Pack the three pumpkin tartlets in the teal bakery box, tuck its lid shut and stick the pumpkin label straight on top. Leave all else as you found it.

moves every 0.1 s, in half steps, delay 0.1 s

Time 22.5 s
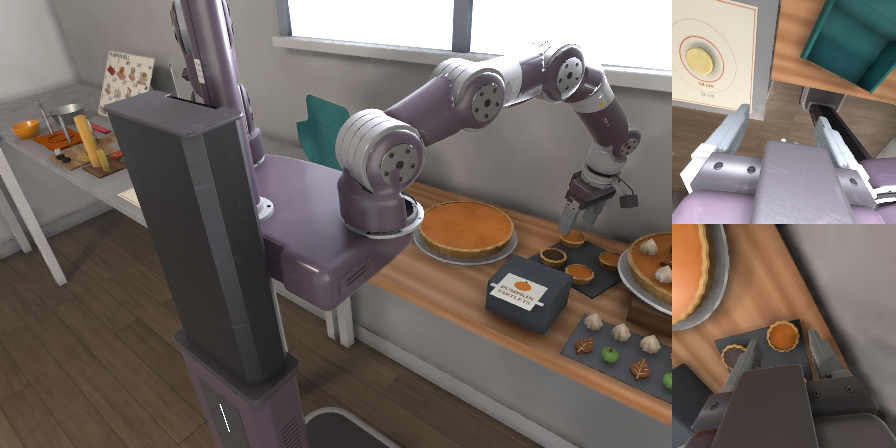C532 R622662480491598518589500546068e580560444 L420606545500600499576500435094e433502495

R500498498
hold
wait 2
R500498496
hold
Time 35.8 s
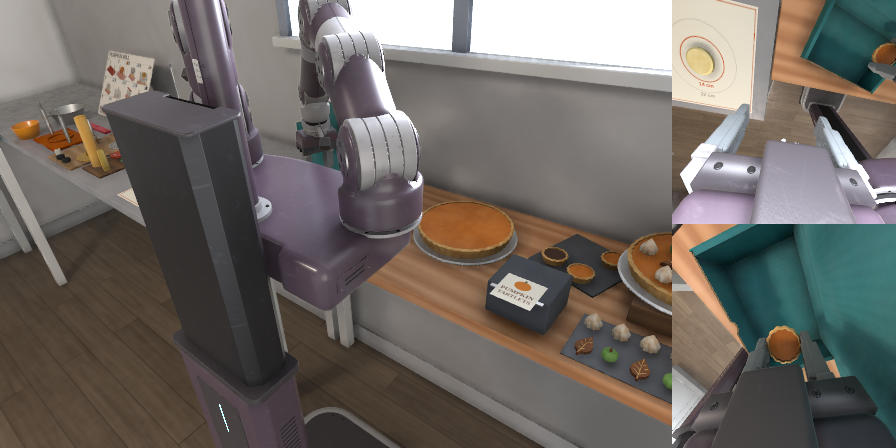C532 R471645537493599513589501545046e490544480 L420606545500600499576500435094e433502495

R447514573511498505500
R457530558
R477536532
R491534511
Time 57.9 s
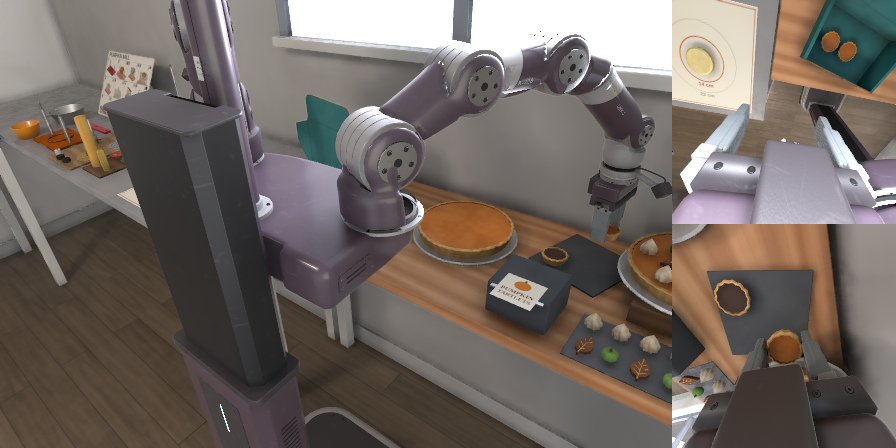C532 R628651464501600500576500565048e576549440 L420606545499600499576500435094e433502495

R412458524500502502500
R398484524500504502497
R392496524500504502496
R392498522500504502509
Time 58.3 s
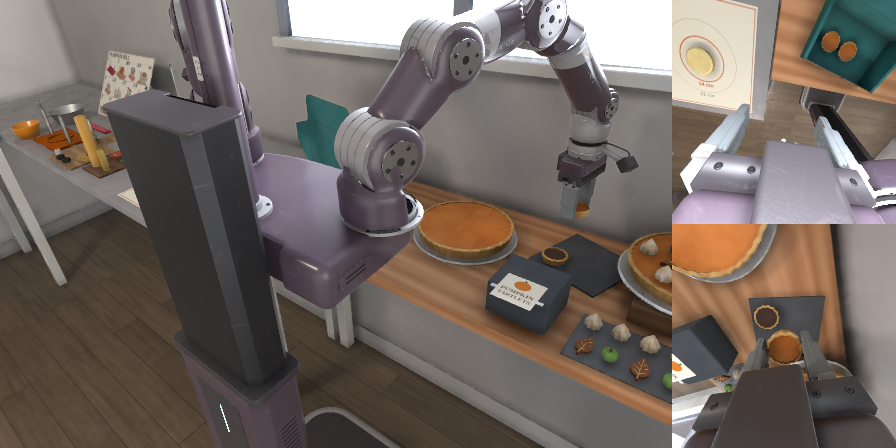C532 R608644469501600500578499563046e565535444 L420606545499600499576500435094e433502495

R394498522500504502497
R394500522
R392500522502502502500
R392498522502504502500
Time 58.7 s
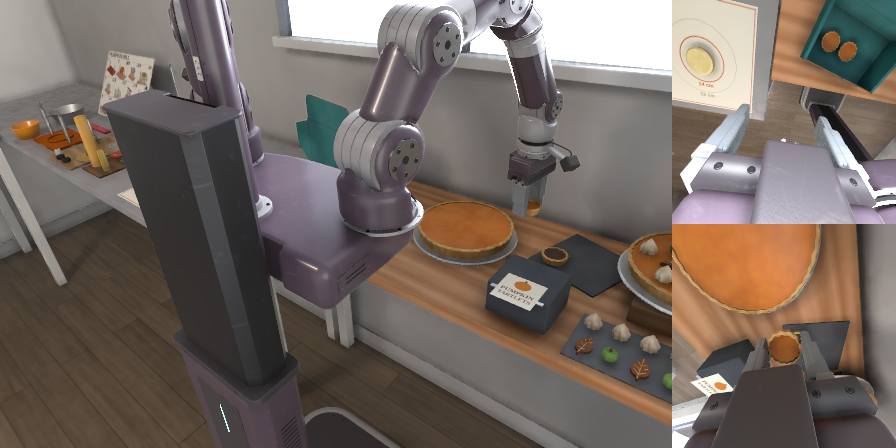C532 R585644474501600500579499561044e554529448 L420606545499600499576500435094e433502495

R394498522500504502500
R394498524500504502500
R392500524
R392498522500504502500
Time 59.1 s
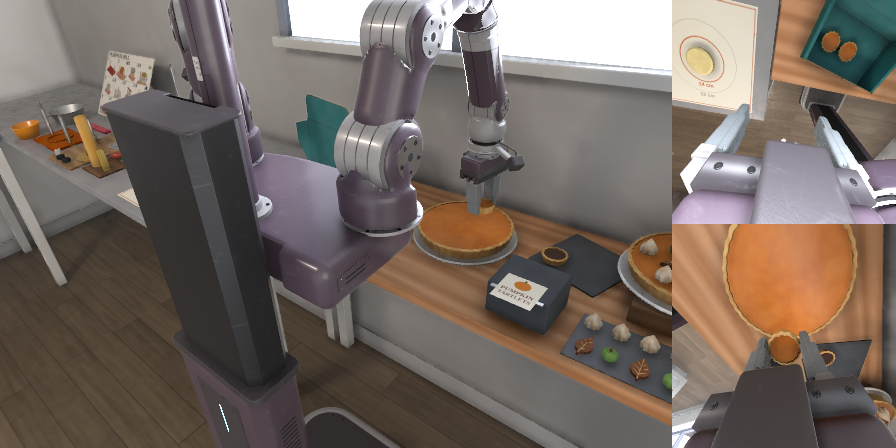C532 R559644480501600500581499558043e541525453 L420606545499600499576500435094e433502495

R392498522
R394498522502502504500
R394500522502504504500
R392500522
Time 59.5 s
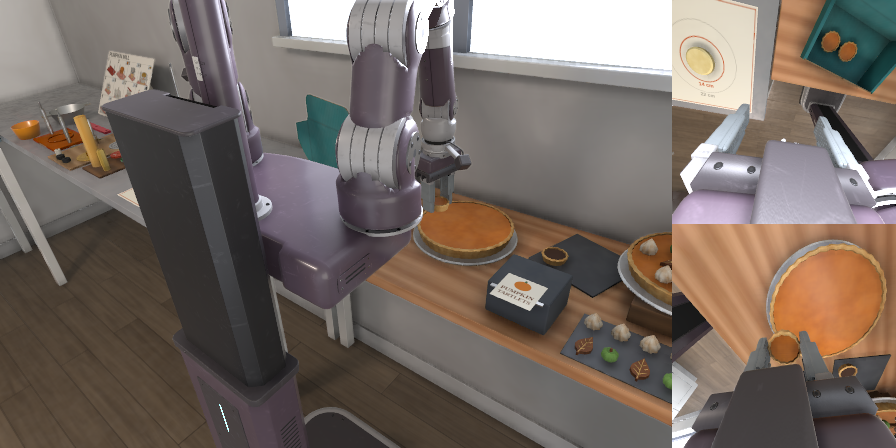C532 R536644485501600500583499556043e527523457 L420606545500600499576500435094e433502495

R392498524500504502500
R394498526500504502500
R397498534500504504500
R400498542500504504500
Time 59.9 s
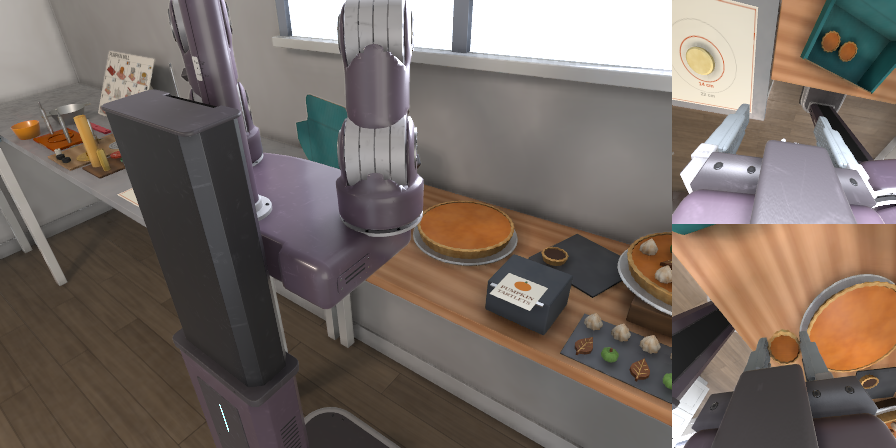C532 R514644491501600500584499554043e513523461 L420606545500600499576500435094e433502495

R406500551500504502500
R412498563502504502500
R418498570502504502500
R427498577500506502500
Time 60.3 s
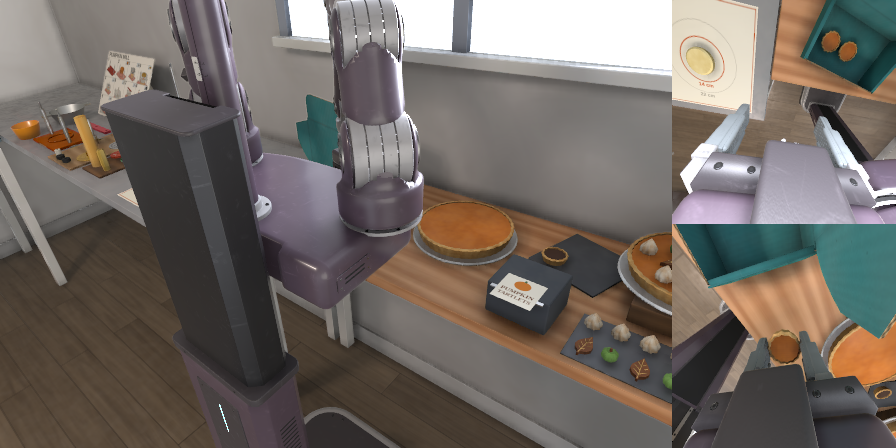C532 R496644502501600500586499551043e501528466 L420606545500600499576500435094e433502495

R432498583
R436502585502504502500
R447516571502504502500
R459532554502504502500
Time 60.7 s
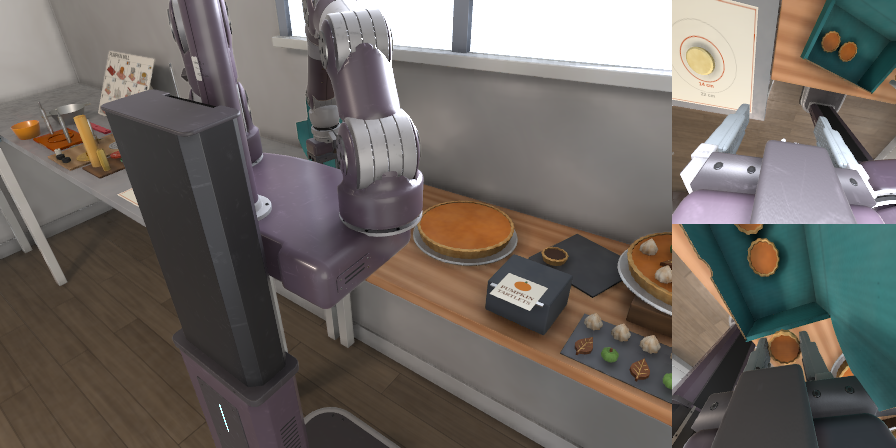C532 R482645519501600499587499548043e494538474 L420606545500600499576500435094e433502495

R477538532
R491536511
R498520502
hold
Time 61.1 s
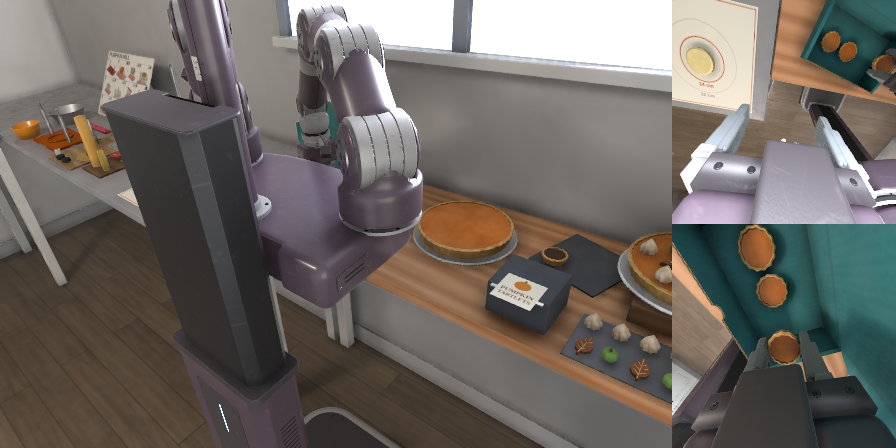C532 R477653525501600499588500547043e491546478 L420606545500600499576500435094e433502495

hold
hold
R500512498
R500526498
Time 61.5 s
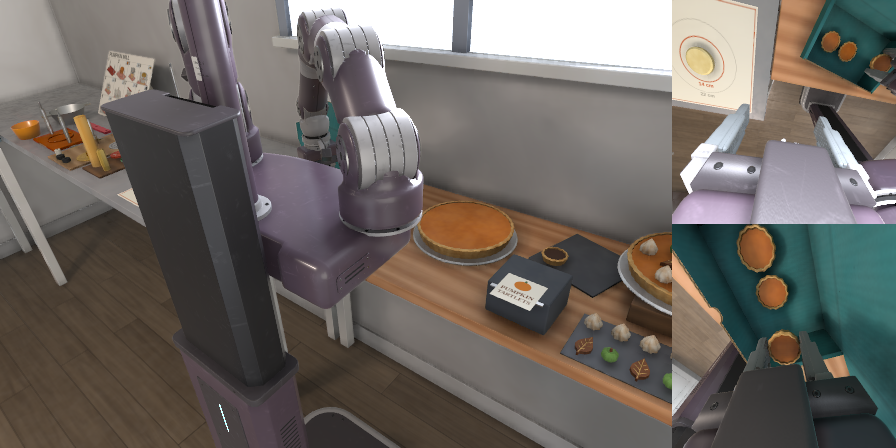C532 R477655525500600500588500547043e491547478 L420606545500600499576500435094e433502495

R500548500
R500566502
R500564500
R500552498
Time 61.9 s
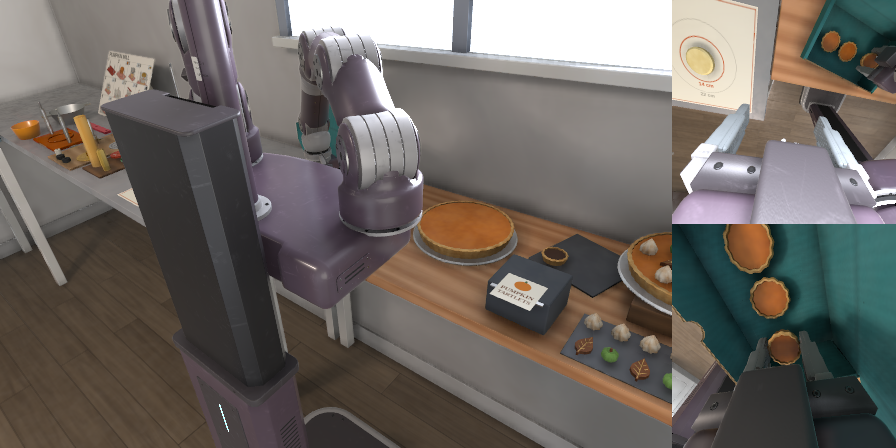C532 R477667526500600500588500547043e491557481 L420606545500600499576500435094e433502495

R500538498
R500524498502500502523
R500510498
R502502498500500500500
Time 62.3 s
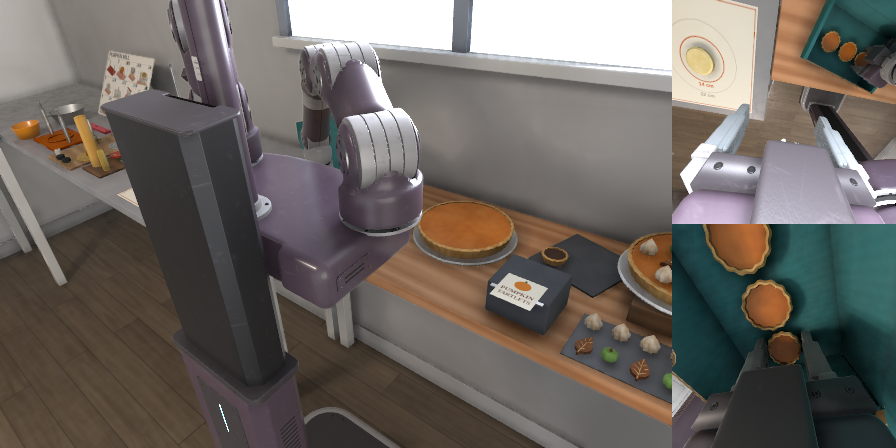C532 R477673526500600500588500547066e490562482 L420606545500600499576500435094e433502495

hold
hold
hold
R500484498 L516500496504506500460
R500466498 L533504493508514501460
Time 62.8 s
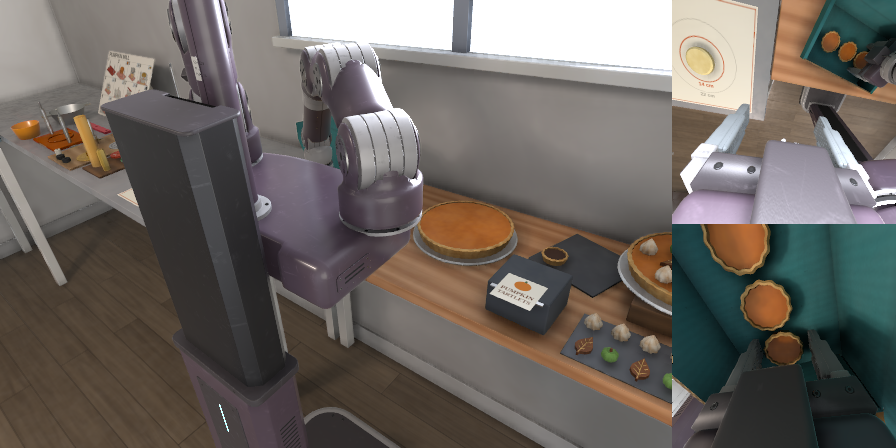C532 R477673526500600500588500547066e491561482 L420606545500600500575500434094e433502494

R502438496 L559508488512522501460
R502414496 L581510486514526501480
R504402496504498502500 L593512483514528501500
R509402491508496501500 L599514483514530499500
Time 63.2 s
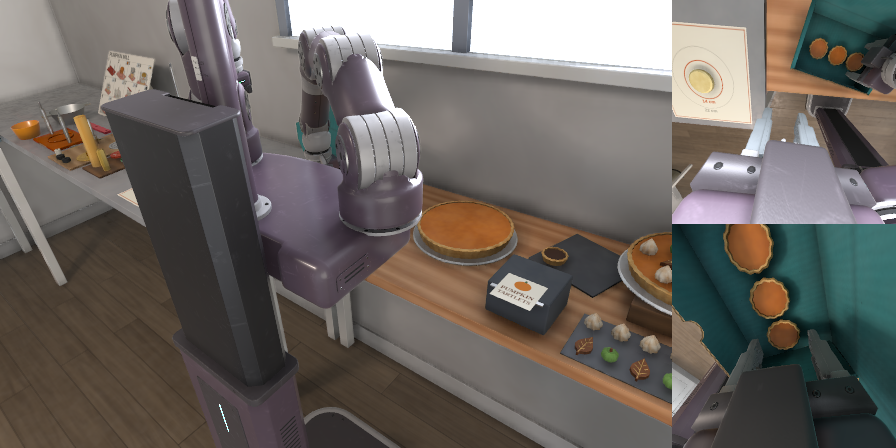C532 R477655526499600502588500548066e492547478 L437609543499599510561509421034e438501489

R526414475514492503500 L603516482516530494500
R544430456518490502468 L603516482515530493500
R559446442520490502500 L601514480513532493500
R568458437520490500500 L595512483513532493500
